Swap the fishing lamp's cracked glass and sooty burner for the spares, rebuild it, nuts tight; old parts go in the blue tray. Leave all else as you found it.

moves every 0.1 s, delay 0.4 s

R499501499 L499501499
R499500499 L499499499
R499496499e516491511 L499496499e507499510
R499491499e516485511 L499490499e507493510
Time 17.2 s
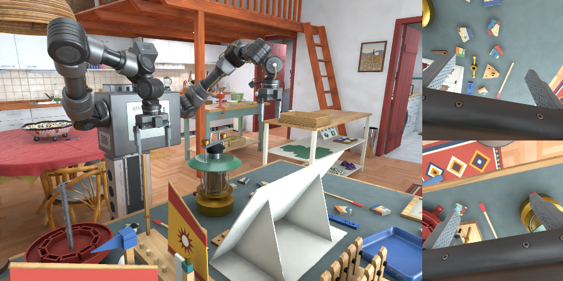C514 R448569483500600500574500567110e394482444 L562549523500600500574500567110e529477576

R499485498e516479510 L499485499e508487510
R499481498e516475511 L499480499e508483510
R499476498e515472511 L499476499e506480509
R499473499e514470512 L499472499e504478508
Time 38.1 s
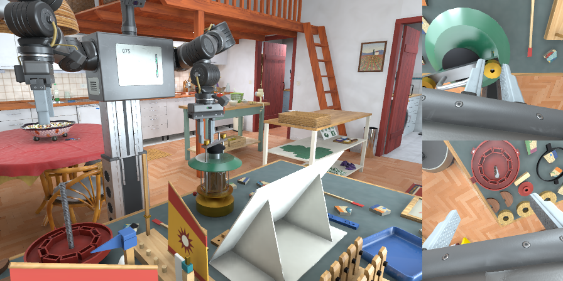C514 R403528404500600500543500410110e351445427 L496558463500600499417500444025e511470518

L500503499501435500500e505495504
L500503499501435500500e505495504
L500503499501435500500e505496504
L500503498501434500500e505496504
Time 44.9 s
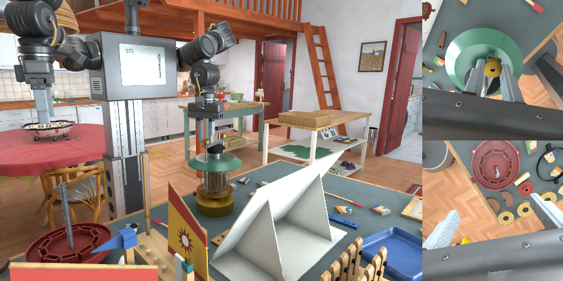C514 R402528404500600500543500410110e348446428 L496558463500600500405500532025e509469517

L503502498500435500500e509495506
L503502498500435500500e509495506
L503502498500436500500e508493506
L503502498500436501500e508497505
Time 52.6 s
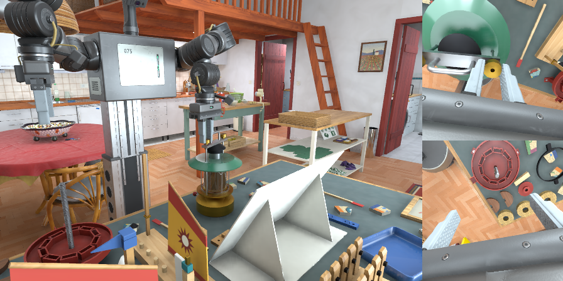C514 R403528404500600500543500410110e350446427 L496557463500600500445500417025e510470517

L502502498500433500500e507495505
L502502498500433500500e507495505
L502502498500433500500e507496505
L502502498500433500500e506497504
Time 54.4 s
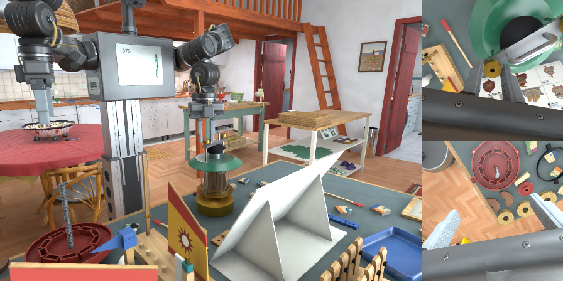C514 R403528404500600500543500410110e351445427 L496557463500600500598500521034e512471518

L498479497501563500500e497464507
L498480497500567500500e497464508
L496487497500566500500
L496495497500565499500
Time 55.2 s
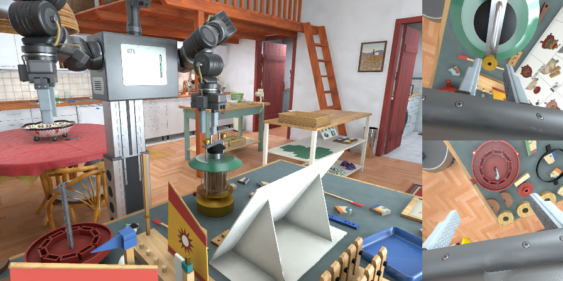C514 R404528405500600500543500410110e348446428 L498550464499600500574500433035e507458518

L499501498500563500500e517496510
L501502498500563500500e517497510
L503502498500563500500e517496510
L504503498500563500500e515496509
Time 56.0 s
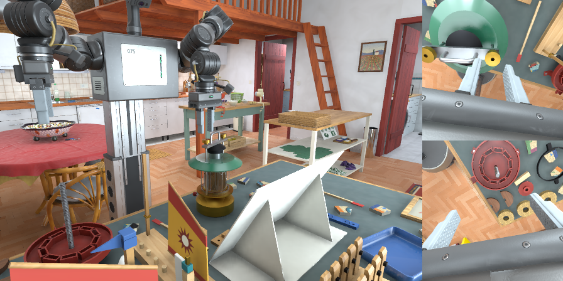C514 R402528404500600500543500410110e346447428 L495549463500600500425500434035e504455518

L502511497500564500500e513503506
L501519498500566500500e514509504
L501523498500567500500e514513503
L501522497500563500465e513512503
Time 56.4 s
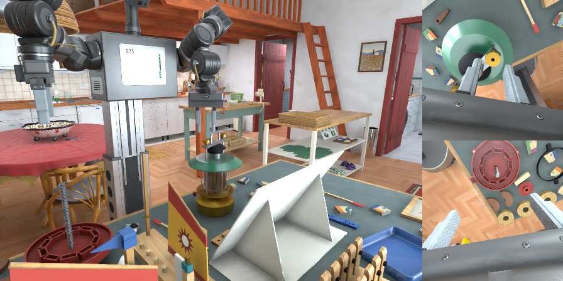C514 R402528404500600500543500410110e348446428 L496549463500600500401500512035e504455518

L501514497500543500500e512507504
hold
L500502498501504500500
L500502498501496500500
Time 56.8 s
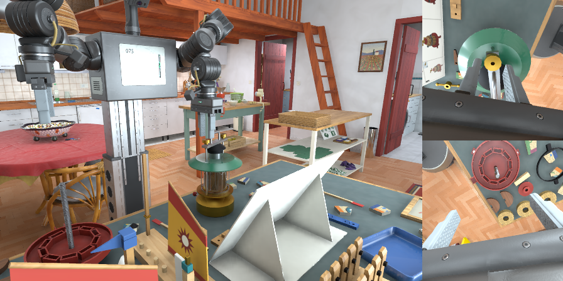C514 R403528404500600500543500410110e349446428 L496554463500600500444500583035e506459517

L500502498500477500500
L500502498500454500500
L500502498501440500500
L500502497501437500500
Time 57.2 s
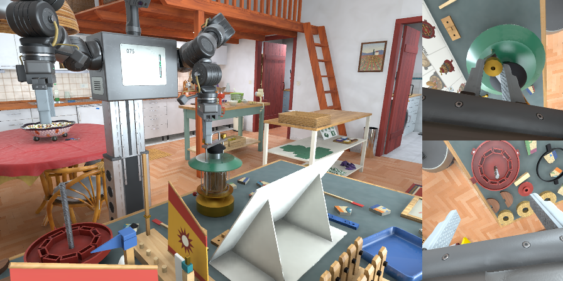C514 R403528404500600500543500410110e348446428 L497557463500600500479500598027e506462517

L500502497500437500500
L501501496500436500500e517508508
L501501496500436500500e515503508
L502501496500437500500e513497508
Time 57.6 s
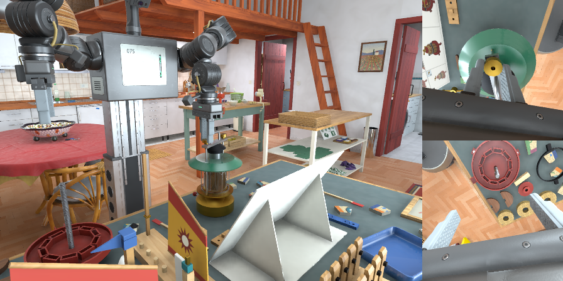C514 R403528404500600500543500410110e348446428 L496557463500600500436500577026e508465517

L502501497500437500500e513496508
L502501497500436500500e513496508
L503501497500436500500e513496508
L503501497500436500500e512494508
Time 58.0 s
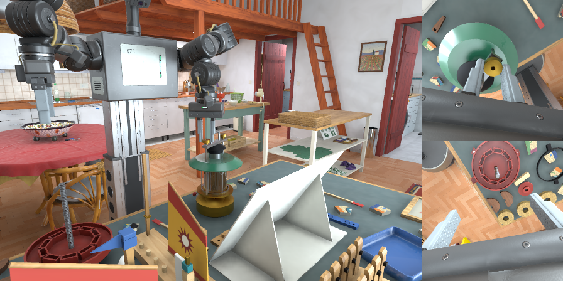C514 R403528404500600500543500410110e348446428 L496557463500600500400500503026e509470517

L504501498500436500500e512495508
L504501498500437500500e512495508
L504501499500436500500e512495508
L504501499500436500500e511496507
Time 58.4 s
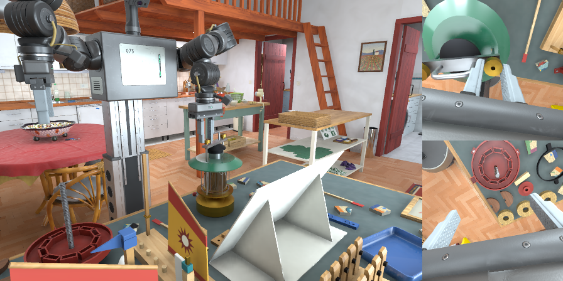C514 R402528404500600500543500410110e348446428 L496557463500600500430500428026e509470517

L504500500500436500500e510495507
L504501500500436500500e508494506
L504501500500436500500e506492505
L504501500501436500500e506494505
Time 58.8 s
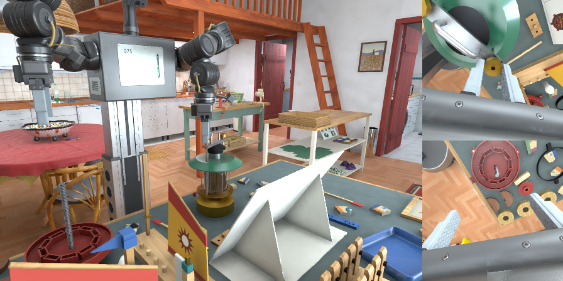C514 R402528404500600500543500410110e349445427 L495557463500600500507500400026e510470517

L503501500501437500500e505495504
L502501500501437500500e505496504
L502501500501437500500e504496503
L501501501501440500500
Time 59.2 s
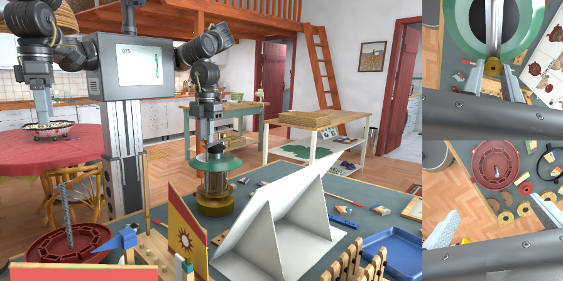C514 R402528404500600500543500410110e351445427 L496557463500600499579500439026e511470518

L501501501501459500500
L500501500
hold
hold
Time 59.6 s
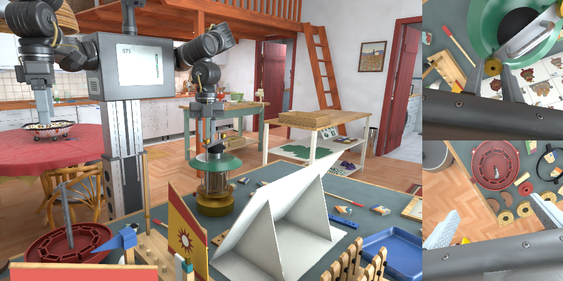C514 R403528404500600500543500410110e351445427 L496557462500600499598500518026e511470518

hold
L501492500
L502481501e504476507
L509466505501505500500e507460513
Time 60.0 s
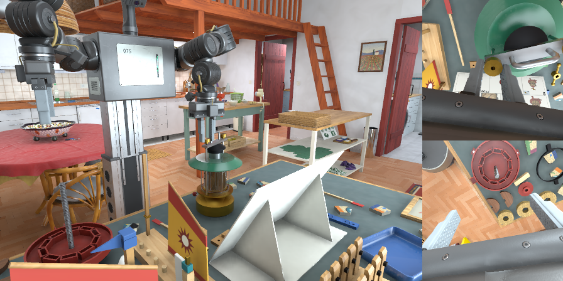C514 R403528404500600500543500410110e351445427 L496557463500600499586501552026e512472518

L517460509501510500500e513456520
L531469517500518500500e526463528
L543488524501525500500e536477534
L550509528501529500500e541489536
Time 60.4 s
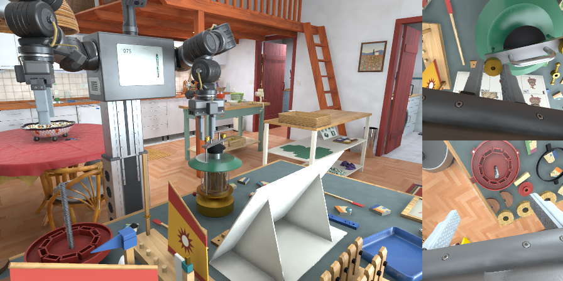C514 R403528404500600500543500410110e351445427 L497553463500600500586500552026e512469518

L551522528501529501500
L549532527500528500500
L546536525500526500500
L542539524500525499500
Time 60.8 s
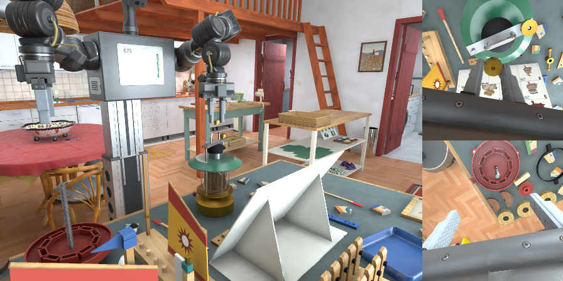C514 R403528404500600500543500410110e350445427 L507542470500600500594500533026e518457526

L539540523500524499500
L535543522500523499500
L532543520500522499500e527532526
L529544519500521499500e527539528
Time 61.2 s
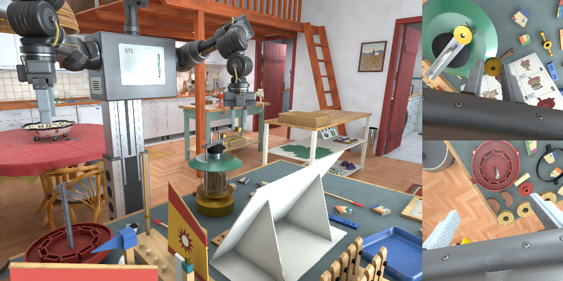C514 R404528405500600500543500410110e350445427 L527552481499600500600501496026e531460535

L531547519500520499500e524543527
L534551519500519499500e520541524
L535554519500518500500e516545521
L532557517500517500500e510547518
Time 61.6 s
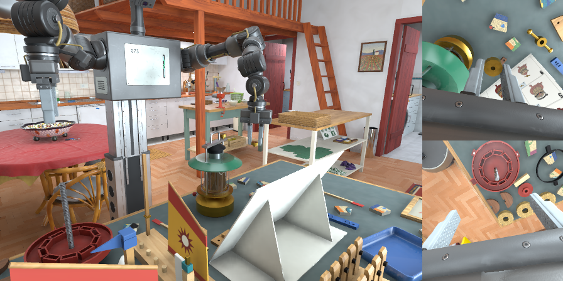C514 R404528405500600500543500410110e346447428 L543569490499600500594501465026e539469541

L528558515500515500500e504548515
L521559511500512499500e497548508
L514558508500510499500e491553503
L507554504
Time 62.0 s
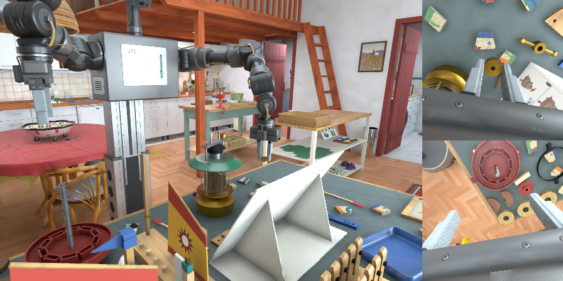C514 R402528405500600500543500410110e346447428 L556590499500600500580500440026e544489547

L503547501500503499500
L501533499
L500521499
L499510499
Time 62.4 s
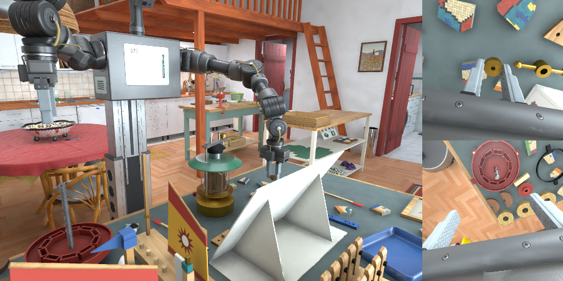C514 R404528404500600500543500410110e346447428 L565610503499600500570501429026e542503547

hold
hold
hold
hold
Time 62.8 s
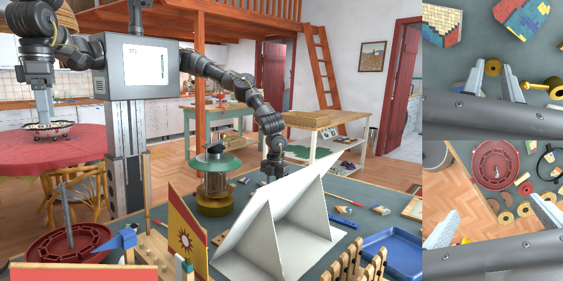C514 R403528404500600500543500410110e346447428 L566624504500600500568500427027e534517543

L498503499500500501510
L498503499500500501508
hold
hold
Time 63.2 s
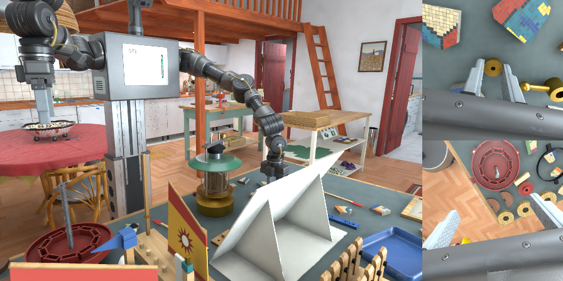C514 R403528404500600500543500410110e346447428 L566624504501600500568500427026e534517543

L498493499
L498481499500501500500
L495465498500508500500
L490453497500519500500
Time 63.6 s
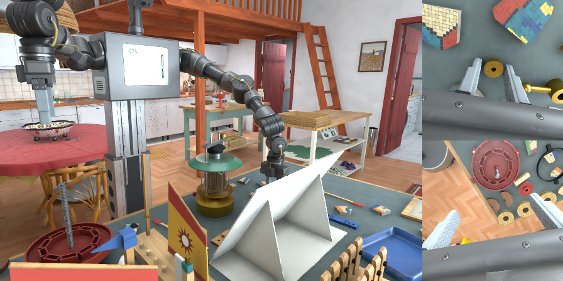C514 R403528404500600500543500410110e346447428 L566625504500600500568501427034e533518542

L482445494500532500500
L476444492500542500500
L472445491500550500500
L469446490500555501500e512456512
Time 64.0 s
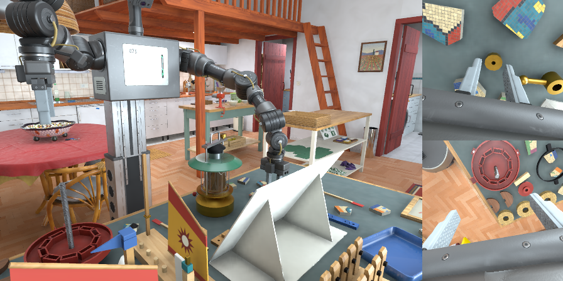C514 R403528404500600500543500410110e346447428 L565618503500600500566500425034e538511545

L468448489501558501500e508461510
L467450489501560501500
L467451488501562500500
L467454489500563500500e498461504
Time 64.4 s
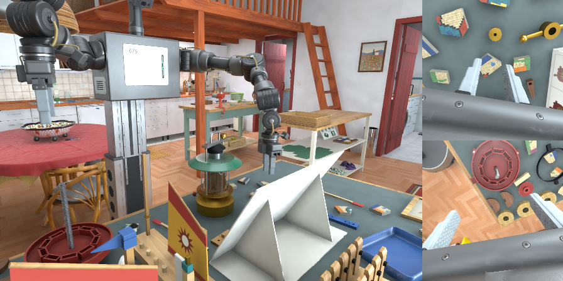C514 R403528404500600500543500410110e346447428 L557597501501600499521499402034e545491548

L466456488500563500500e497464505
L466459488500562501500
L467461488501562500500
L468463489501562500500
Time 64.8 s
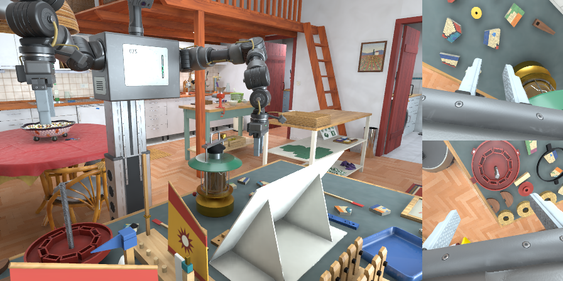C514 R403528404500600500543500410110e346447428 L545577498500600500445500416034e544475547

L467466488500563500500
L467470488500562501500
L467476488500561501500
L468483489501561500500e486474500
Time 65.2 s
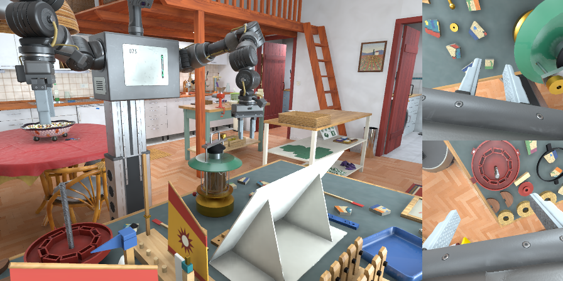C514 R403528404500600500543500410110e346447428 L533560494500600500401500484034e538460544

L473495490500552500500e492486500
L482509493500536500500e504503502
L491515495500519501500e515513507
L498511497e516510510
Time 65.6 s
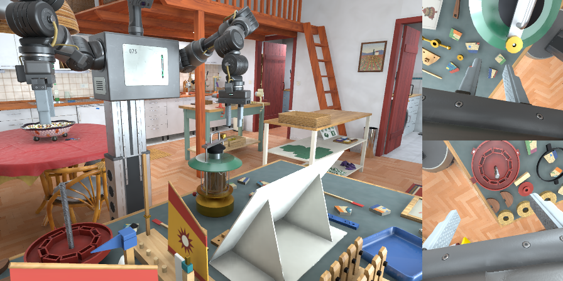C514 R403528404500600500543500410110e346447428 L520548490500600500422500562034e530448540

L501504498e514503512
Le513500513
hold
hold
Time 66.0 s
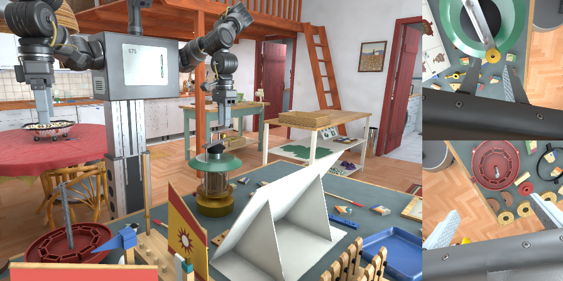C514 R402528404500600500543500410110e346447428 L512549488500600500464500593034e525447536

hold
L498501498
L497500498
L497500499
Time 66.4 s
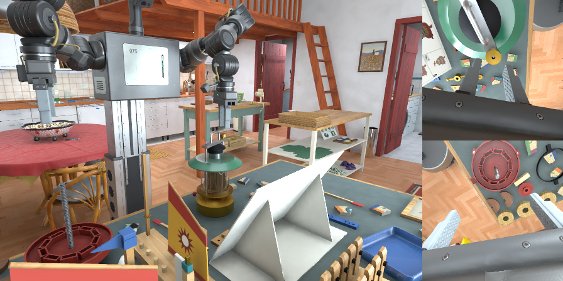C514 R403528405500600500543500410110e346447428 L512549488499600500465500594034e525448535

hold
hold
hold
L500509497500500499500
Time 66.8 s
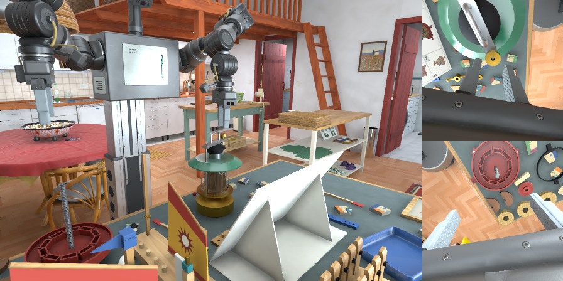C514 R403528404500600500543500410110e346447428 L511549488499600500465500594034e525448535

L500517496
L500522497
L500520498
L500515499
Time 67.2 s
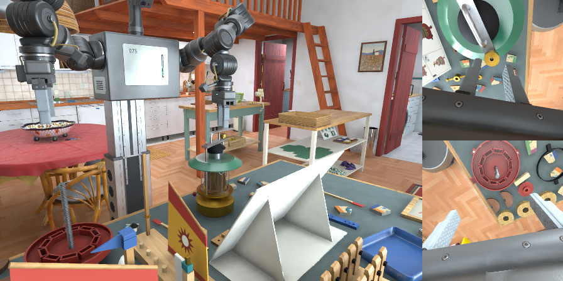C514 R403528404500600500543500410110e346447428 L511549488499600500465500594034e525447535

L500510498
hold
L499502498
hold
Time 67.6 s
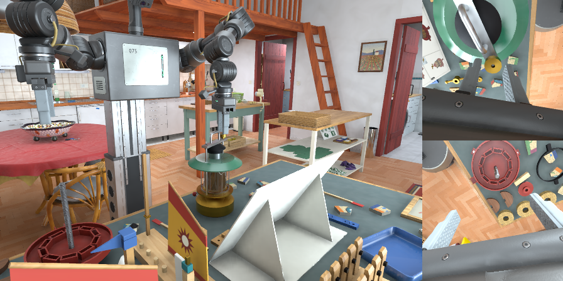C514 R403528404500600500543500410110e346447428 L511556487500600500465500594034e525452533

L499501499500499500465
L500501499
hold
hold
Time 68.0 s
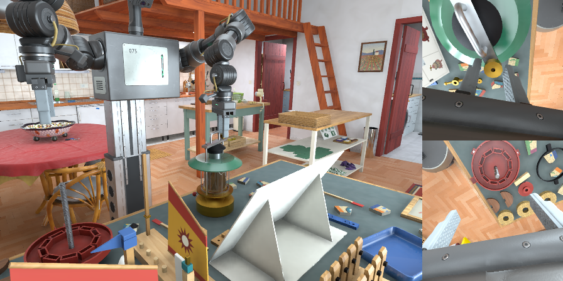C514 R403528404500600500543500410110e346447428 L511558487500600500465500594034e525454533

hold
hold
hold
hold
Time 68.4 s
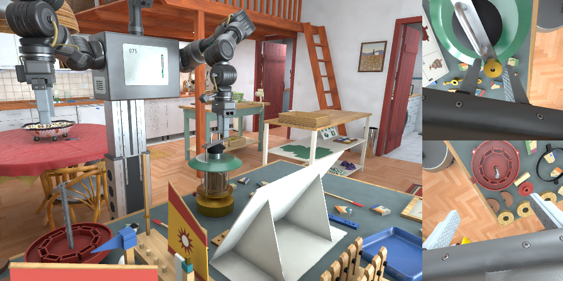C514 R403528404500600500543500410110e346447428 L511558487500600500464500593034e526454533

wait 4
L501501498
hold
hold
L501501498501478500500
L501501498501460500500
L500501498500463500500
hold
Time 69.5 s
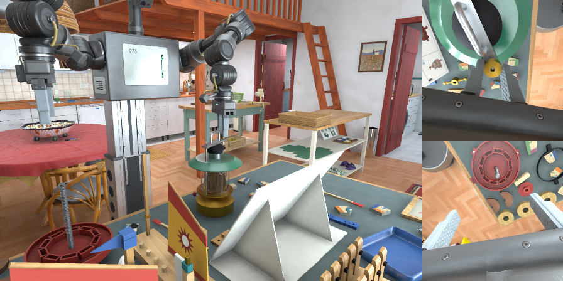C514 R403528404500600500543500410110e346447428 L511558487500600500464500593026e526454533

hold
hold
L500501497500475499500
L500501497500452499500
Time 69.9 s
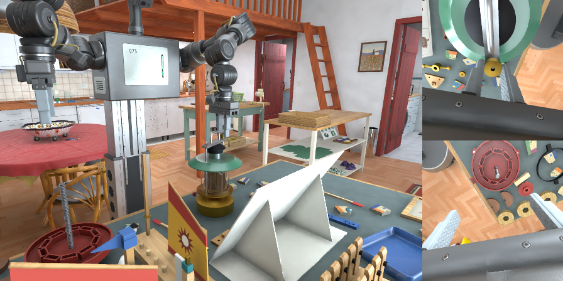C514 R403528405500600500543500410110e346447428 L511558488500600500431500573025e527456533

L500501497500437499500
L501501497500435500500e519511516
L501501497500435499500
L501501497500435499500
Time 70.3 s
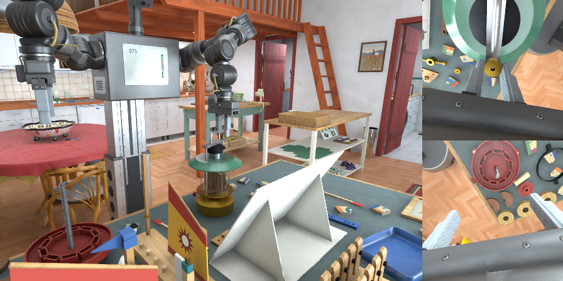C514 R403528404500600500543500410110e346447428 L511558488500600501414500551025e528458533

L501501497500435499500
L501501497500435499500
L501501497500435499500e514501515
L501501497500435499500
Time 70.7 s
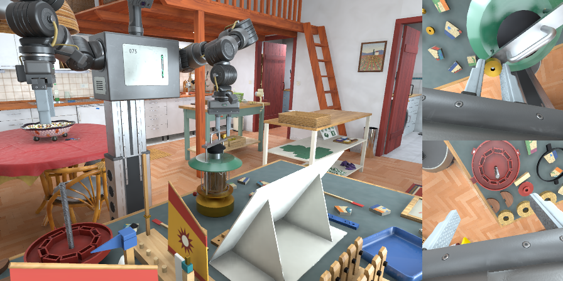C514 R403528405500600500543500410110e346447428 L511558488500600501402500479025e530462534

L501501498500435499500e511496513
L501501498500435499500e513501514
L501501498500436499500e511497513
L501501498500435499500e511498513
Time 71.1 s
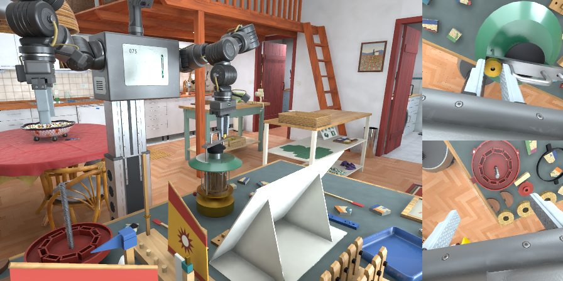C514 R403528404500600500543500410110e346447428 L511558488500600500451500413025e532466535

L501501499500435499500
L501501499501435500500e512498514
L501501499501436500500
L500501499501436499500e511497513
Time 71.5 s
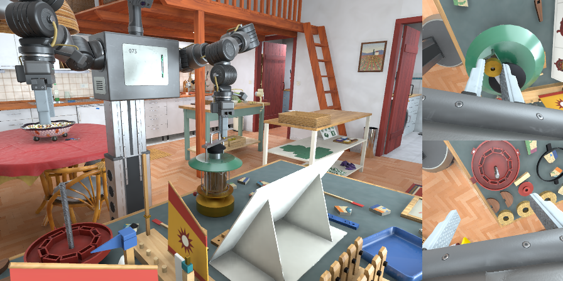C514 R403528404500600500543500410110e346447428 L511558487500600500534500406025e532466535

L500501500501436500500e513501514
L500501500500439500500
L499501500500459500500
L499501500501482500500
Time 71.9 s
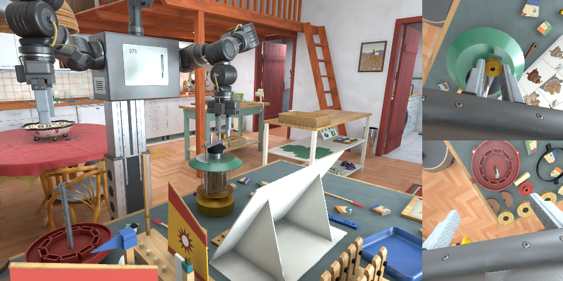C514 R403528404500600500543500410110e346447428 L511558487500600500593500464025e532465535

hold
hold
hold
L499501500501500500510
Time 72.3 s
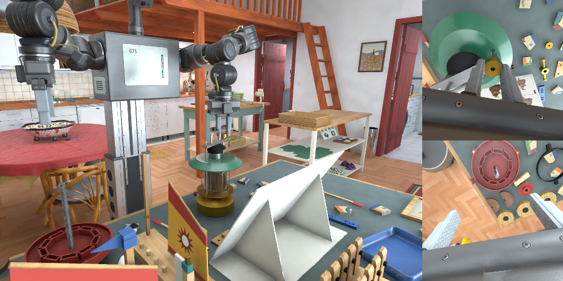C514 R403528404500600500543500410110e346447428 L512558487500600500595500530025e532467535

hold
hold
hold
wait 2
L500497498500514500500
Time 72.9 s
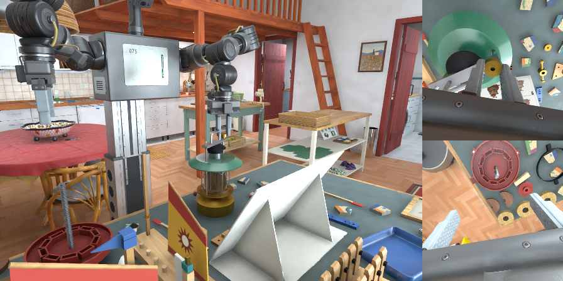C514 R403528404500600500543500410110e346447428 L512558487500600500595500531029e532467535

L500489498500537500500e510484516
L500482498500557500500e507474516
L498479498500566500500e505471516
L498484498500567500495e505475516
